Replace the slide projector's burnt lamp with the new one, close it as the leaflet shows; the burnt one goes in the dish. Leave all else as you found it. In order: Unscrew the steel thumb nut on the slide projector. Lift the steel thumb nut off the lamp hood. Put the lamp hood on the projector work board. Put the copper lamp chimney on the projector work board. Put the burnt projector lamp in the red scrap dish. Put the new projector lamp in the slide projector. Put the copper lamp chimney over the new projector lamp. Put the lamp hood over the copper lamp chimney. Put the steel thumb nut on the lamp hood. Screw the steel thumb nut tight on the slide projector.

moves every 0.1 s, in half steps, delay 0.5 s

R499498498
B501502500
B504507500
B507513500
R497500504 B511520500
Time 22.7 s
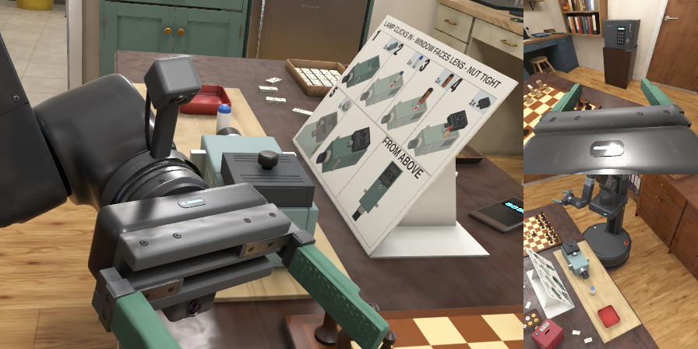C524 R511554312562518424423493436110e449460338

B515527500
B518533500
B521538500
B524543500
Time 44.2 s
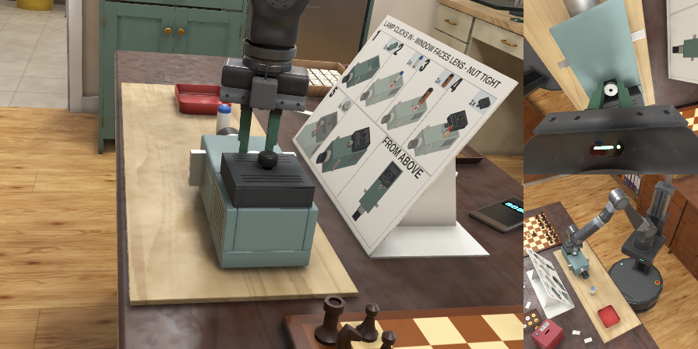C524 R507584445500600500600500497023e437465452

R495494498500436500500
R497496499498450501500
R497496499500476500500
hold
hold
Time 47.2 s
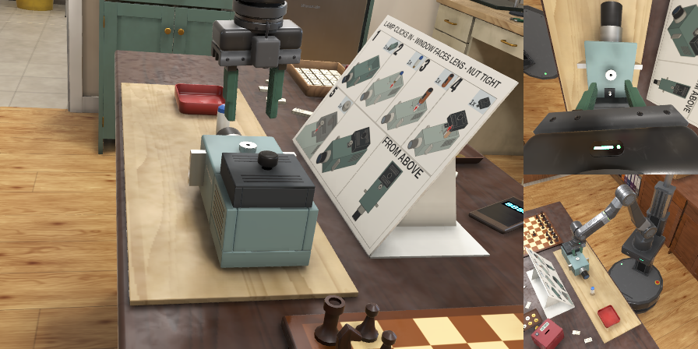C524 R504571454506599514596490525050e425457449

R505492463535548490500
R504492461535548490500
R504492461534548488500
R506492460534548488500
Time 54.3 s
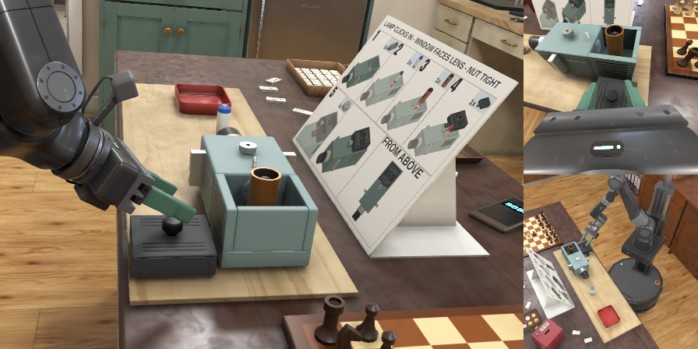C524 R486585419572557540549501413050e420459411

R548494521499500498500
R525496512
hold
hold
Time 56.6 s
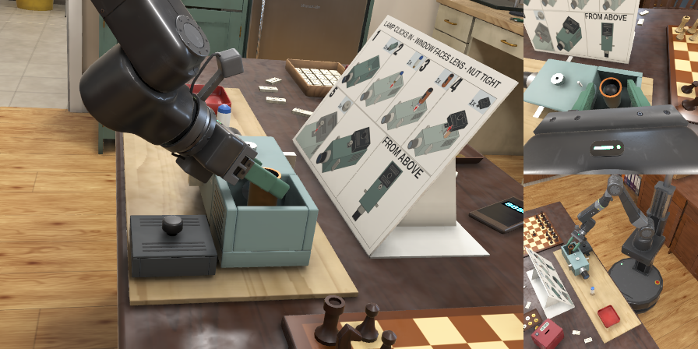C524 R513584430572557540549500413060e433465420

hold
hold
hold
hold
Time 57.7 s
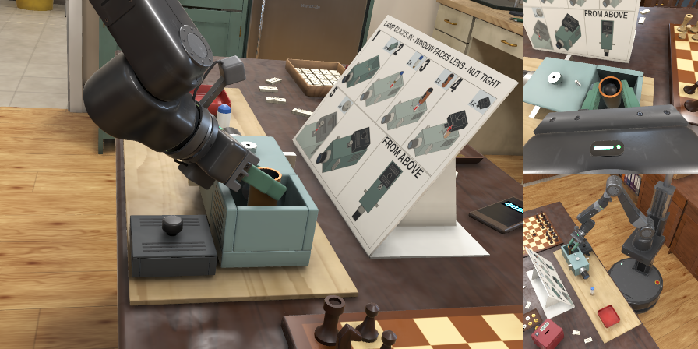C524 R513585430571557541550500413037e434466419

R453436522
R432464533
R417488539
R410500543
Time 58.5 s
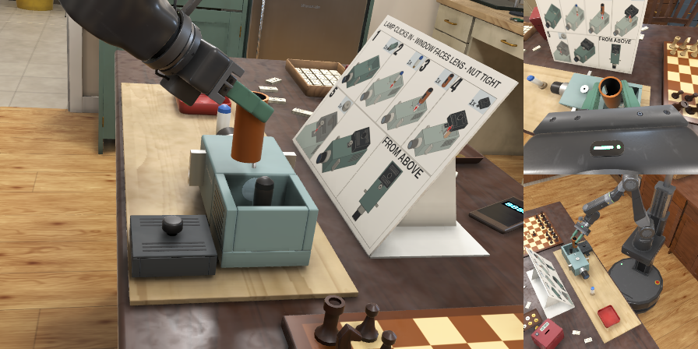C524 R501561435571557541550500413037e407449431

R469554515
R485558506
R493560504
R496562502
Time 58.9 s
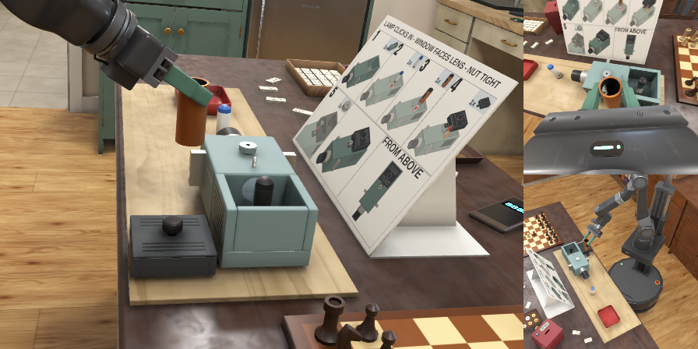C524 R483563444572557541550500413037e399446434

R498562501
R498556501
R498548501
R498528501
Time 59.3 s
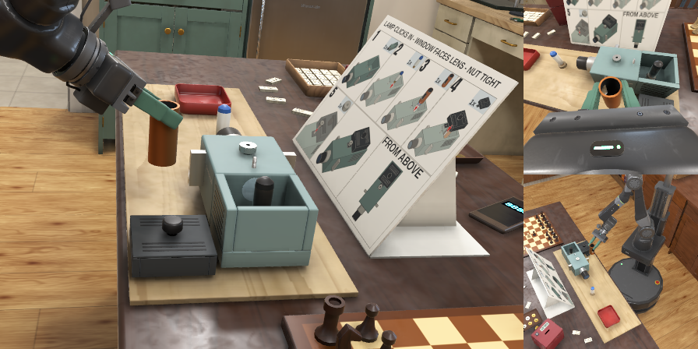C524 R477575447571557541550500413037e413452427

R498508501
hold
hold
R498506501
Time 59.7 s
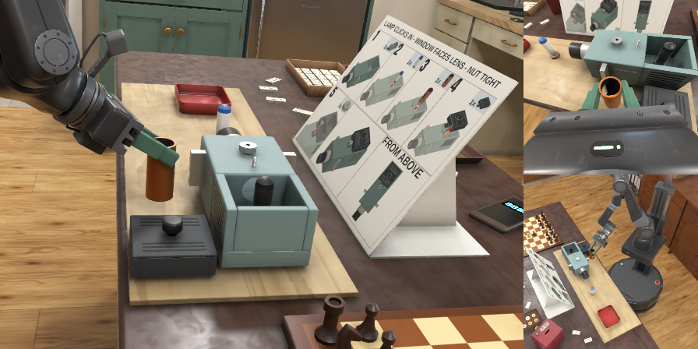C524 R477588447571557541550500413037e429462419

R496514502500500500518
hold
R499502503
R499500503
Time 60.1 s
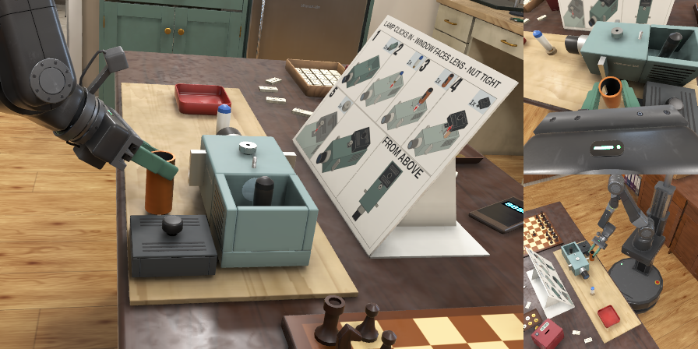C524 R477591447571557541550500413037e430463418

hold
hold
R498470501
R504440498500500500489
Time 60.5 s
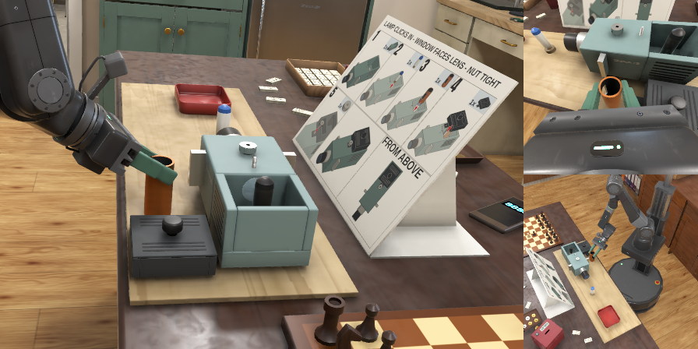C524 R477593447571557541550500413052e432465417

R523430487
R547436474
R571460459
R587484450
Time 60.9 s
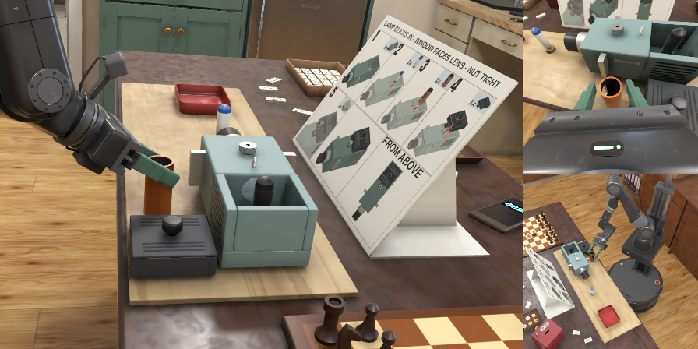C524 R477590447571557541550501413055e430463418

R594498446
R590498448
R574496457497502499500
R555498467
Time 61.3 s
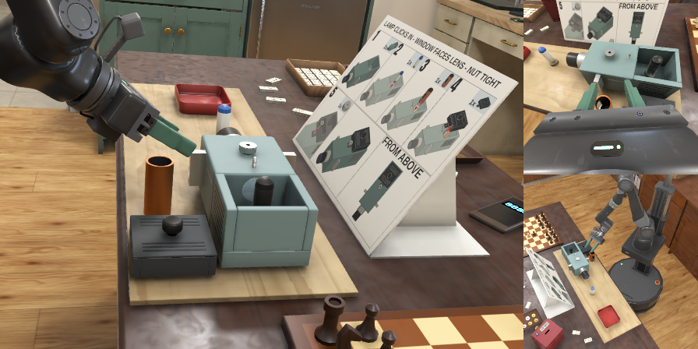C524 R486578442571557542550501413044e417454425

R530498484
hold
hold
hold
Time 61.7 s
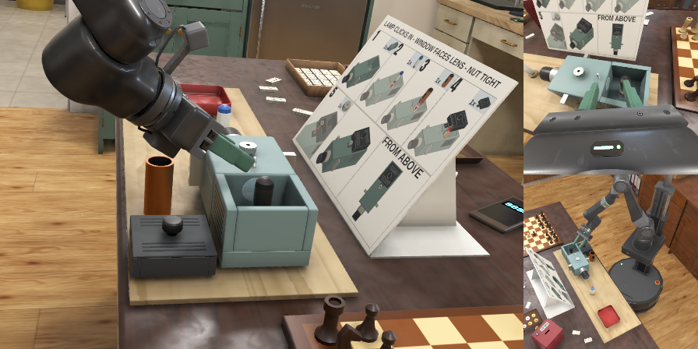C524 R506577430571557541550500413044e425459422

R502514504
R507528505
R511534508
R509532509
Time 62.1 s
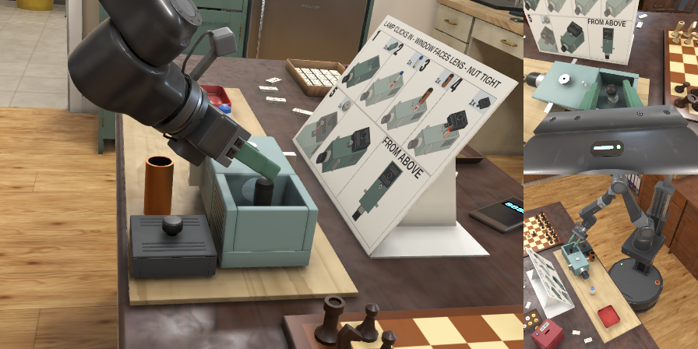C524 R509577428571557541550500413044e426460421

R507532508
R507528505
R505516504
hold
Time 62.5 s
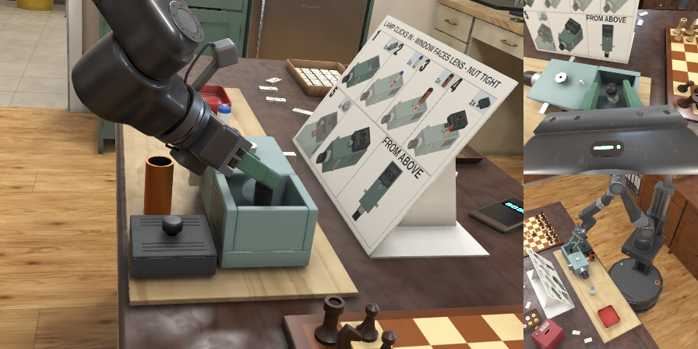C524 R511582429571557540549500413044e431463420

hold
R497498499500500500469
hold
hold
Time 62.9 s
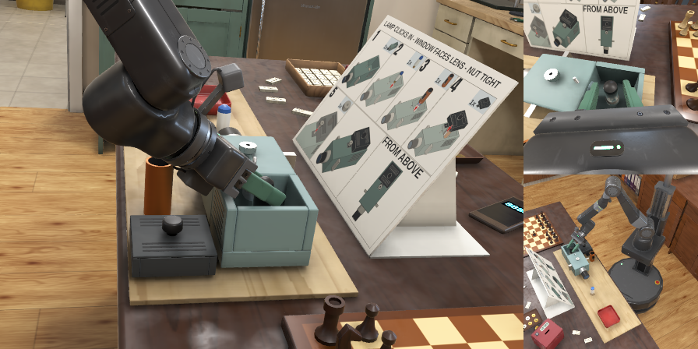C524 R513588430571557540549500413044e436467419

hold
hold
hold
hold
hold
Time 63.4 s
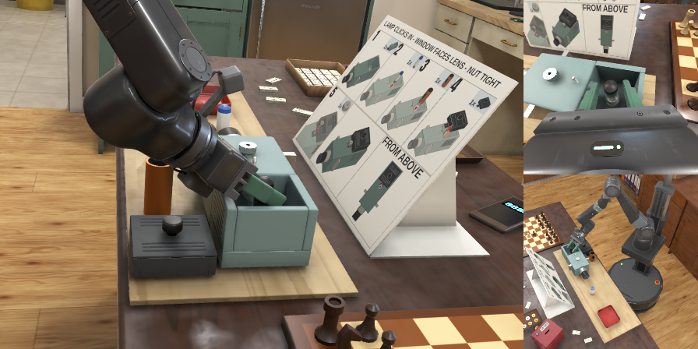C524 R513588430571557540549500413030e436467418

R498488501
R498476501
R498468501
R498466501
R498444501
R497424506
R490420531492494502500
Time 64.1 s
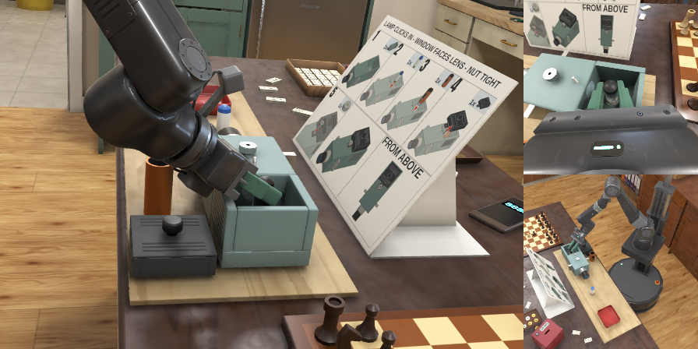C524 R513587430571557540549500413024e434466419

R482432563483486507500
R474462594473480513500
R470492615465476515500
R468506623463472516500
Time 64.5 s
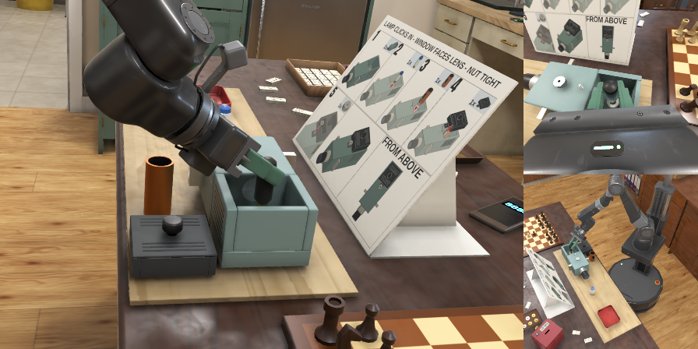C524 R513576430571557541549500413024e426459424

R466508624465472515500
R465506622465472515500
R465506622463472516500
R467506621463474516500
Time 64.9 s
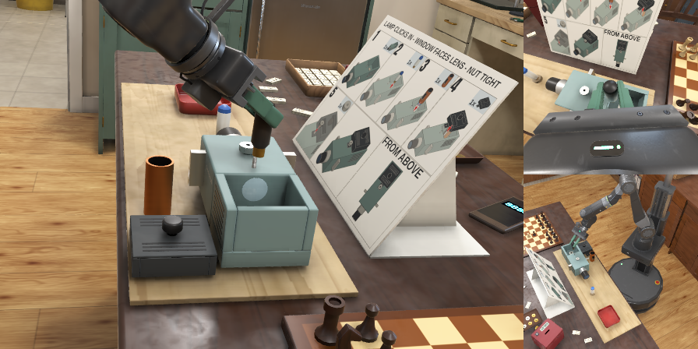C524 R509565446562568539560491420024e414451439

R466506620464474513500
R465504618464472513500
R467502619465472515500
R469506618466472517500
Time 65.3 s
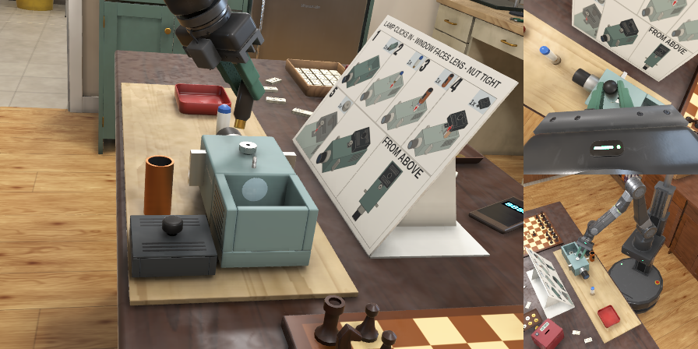C524 R502567473545584530577480439024e410450455

R468508616466472517500
R467512614465472515500
R467520614465472515500
R469532613468476513500
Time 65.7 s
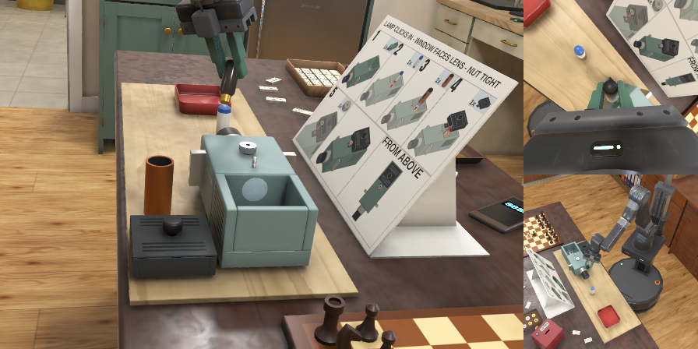C524 R495568500531594512590476463024e411454471

R472540611473478513500
R472550607476480511500
R473560604478482510500
R476564600478484510500
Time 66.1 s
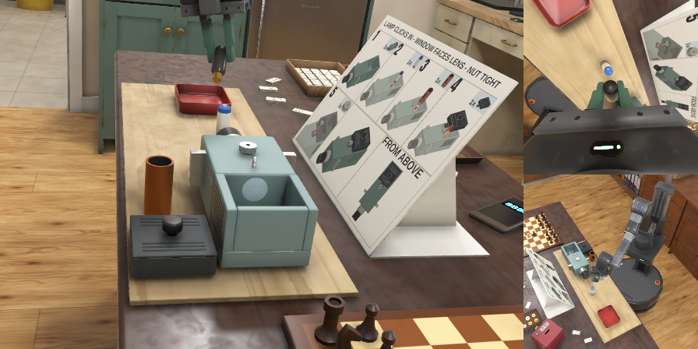C524 R489571525519598491597481489024e415464490

R477564595480484509500
R481554577483486507500
R484540554488488507500
R492520527
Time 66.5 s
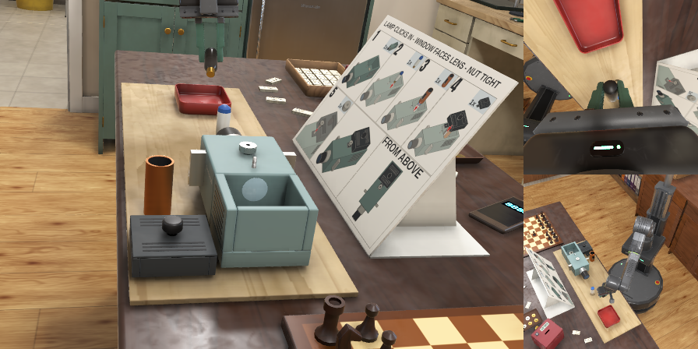C524 R483581550512595473599490508024e418483513

hold
R501496497500500500500
hold
hold
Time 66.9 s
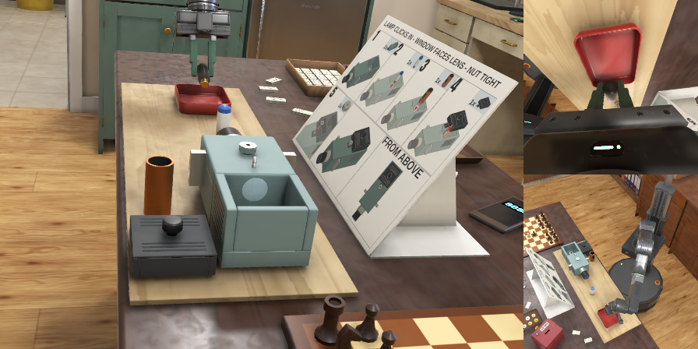C524 R478594569510591460598498520024e418505528

hold
hold
R500498496
R502498495
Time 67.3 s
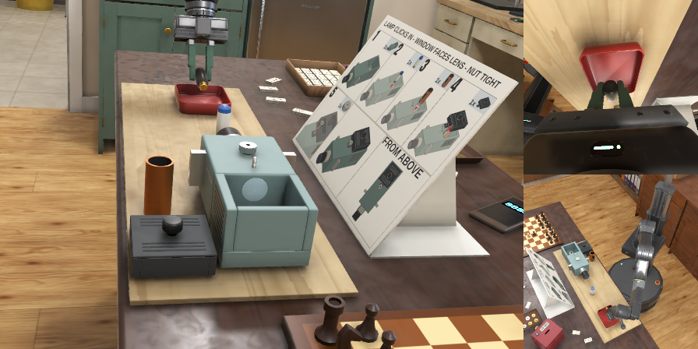C524 R478595572510591459598500522024e418507529

hold
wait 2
R500510500
R501524502
R501530502
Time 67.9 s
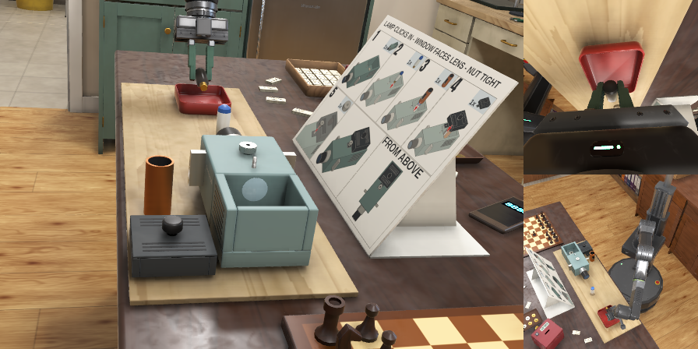C524 R478595571509591459598500522024e418507529

R501528502
R501528502
R501526502500500500512
R502514499
R501504497
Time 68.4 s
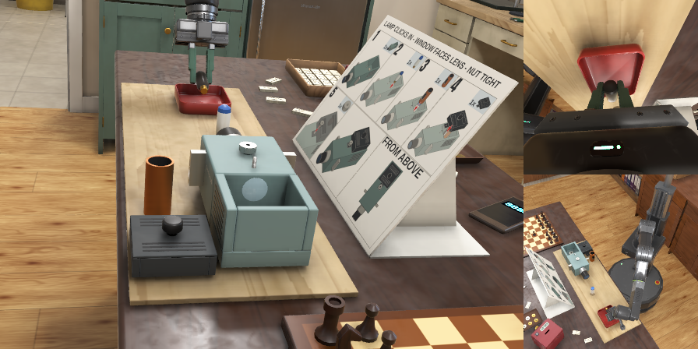C524 R478599572509590458598500522024e419510530

hold
hold
hold
hold
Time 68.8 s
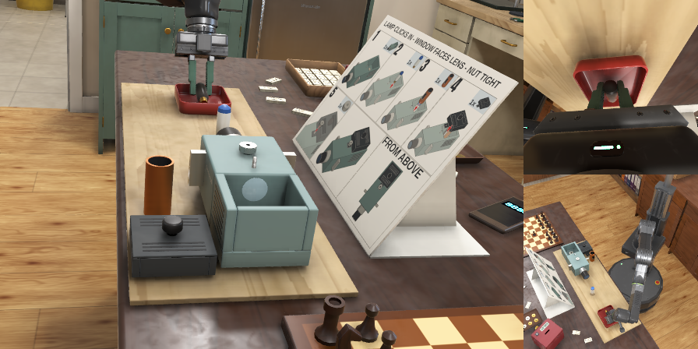C524 R479605572509590458598500522024e420514532

R499468498
R501440493504502500508
R504436475517506498500
R511450453533512498500
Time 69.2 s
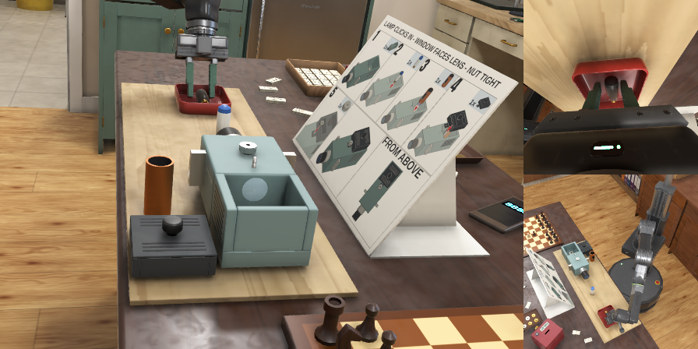C524 R479605572509590458598500522036e420514532

R514466435548516496500
R517480424556520494500
R518486421559522495500
R517486424560522497500
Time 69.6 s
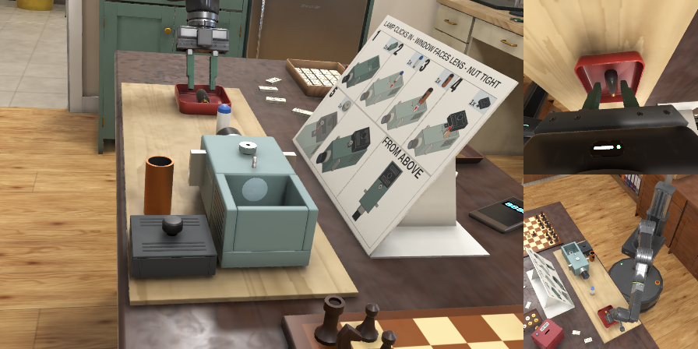C524 R479597571509592461598499521036e419504527

R517486424558520498500
R518486426557520496500
R519486428553520496500
R518486429548518496500
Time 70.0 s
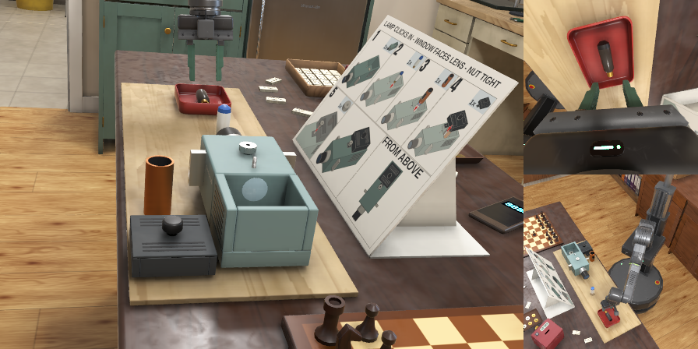C524 R482591557510599495599490506044e419478507

R517490431545518495500
R517490436545516495500
R516488438546516497500
R515486441545514498500
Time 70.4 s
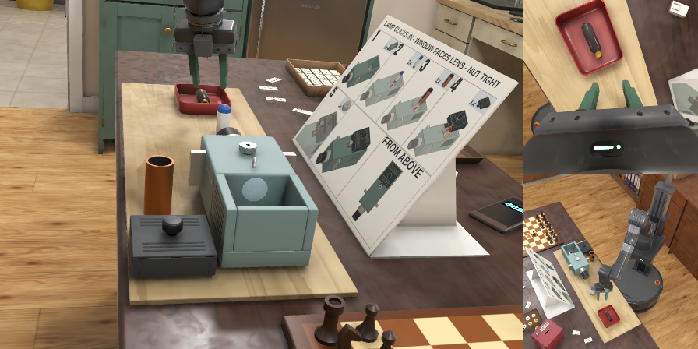C524 R486589541516592535598489485044e421466487

R515488444541514496500
R508490466528508496500
R503494489
hold
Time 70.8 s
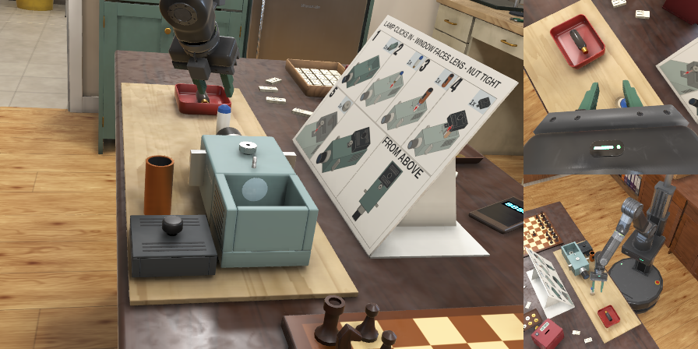C524 R490587526525575562595493469044e428463471

hold
hold
hold
R496498502
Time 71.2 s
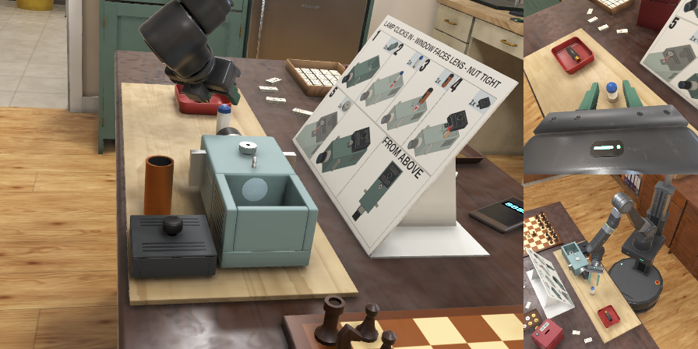C524 R493585516533557575592499460044e435465461

R495498503
hold
hold
hold
R500512504
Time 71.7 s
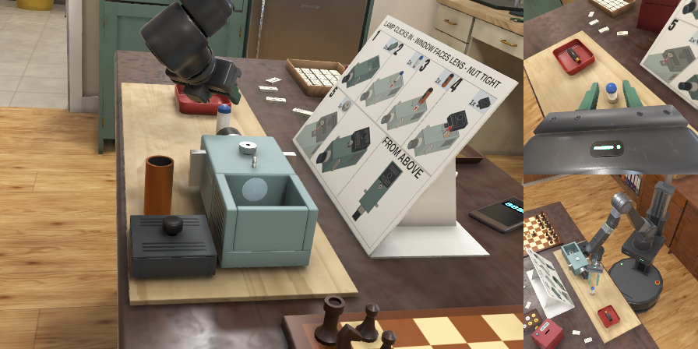C524 R493585517533557575592500461044e435465461

R503526510
R505534513
R504534511
R504532511502502499500
R503526510
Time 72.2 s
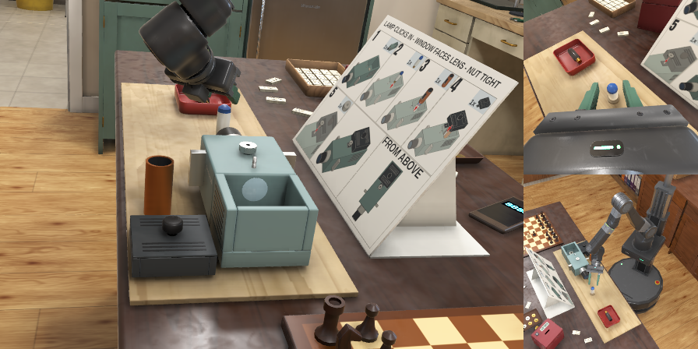C524 R492586517533557575592500461044e436466462

R501516506500500500500
hold
hold
R497498499500500500469
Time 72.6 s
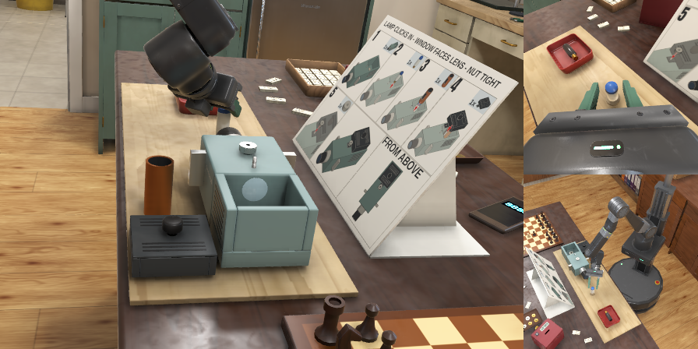C524 R494593520533557575592500460044e442472464

hold
hold
hold
hold
hold
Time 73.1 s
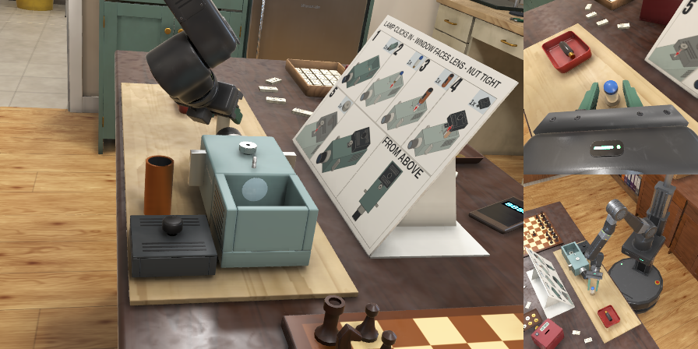C524 R494596521533557575592500460044e444474465

hold
hold
R499474498
R499450494
R501434477500504500500
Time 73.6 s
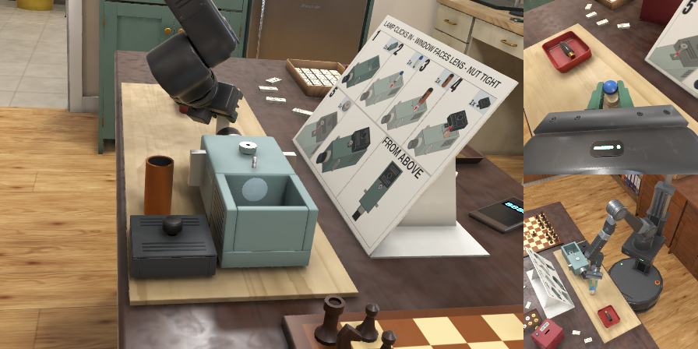C524 R494596521533557575592500460024e444474465

R508432457500510500500
R514428438500514500500
R514428426500516500500
R515430416500516500500
R518438412500518500500
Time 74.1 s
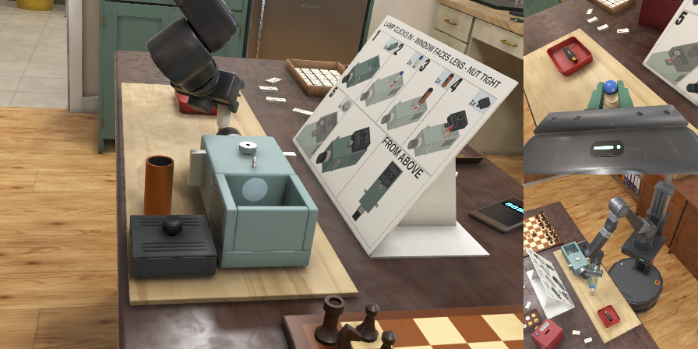C524 R495587519534557575591500459024e437467463

R520454404500520500500
R522470399499522498500
R522484394499524498500
R522494392500524500500
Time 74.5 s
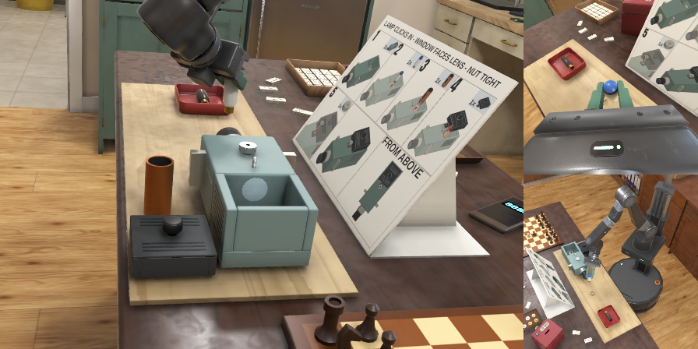C524 R498572503542557571586500449024e425457453

R522500392500522500500
R522502392500522500500
R521500393498524501500
R521500393498524501500
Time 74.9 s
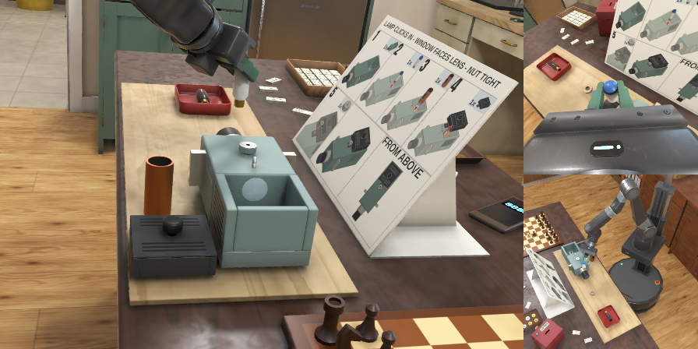C524 R502564481553557563577500436024e418453444

R521500393499522498500
R522504394499522498500
R516522413500520500500
R510542440500514500500
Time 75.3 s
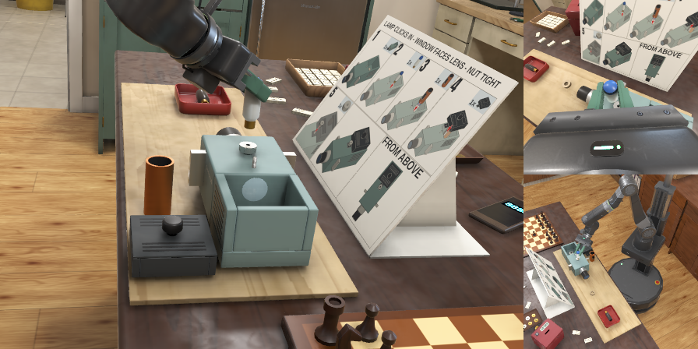C524 R507565457562557553565501424024e418453436

R507556467
R502560487
R500556500500502500500
R496548502
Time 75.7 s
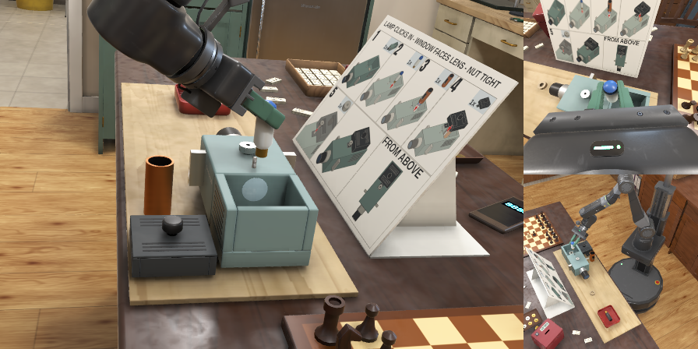C524 R512567434570557543552501414024e420455427

R496530502
R498512501
R498502501
hold
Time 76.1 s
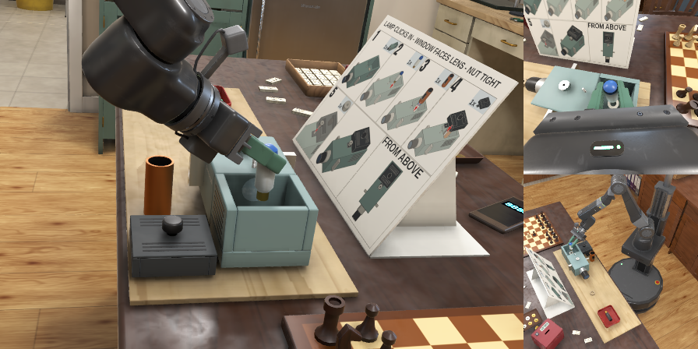C524 R513580430572557541549501413024e430462421

hold
R499500503
R501504502
R501510502
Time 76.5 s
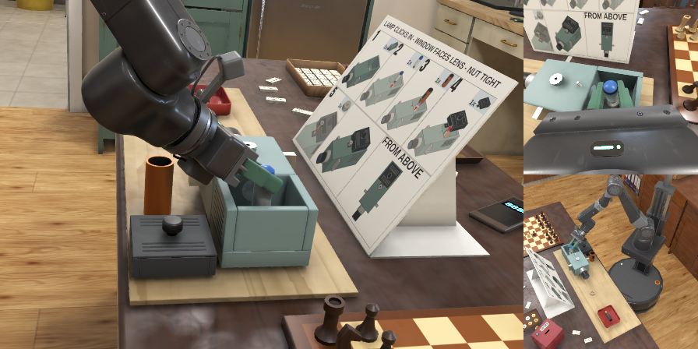C524 R513584430572557540549500413024e433465420

R498512501
R498506501
hold
hold
R498506501
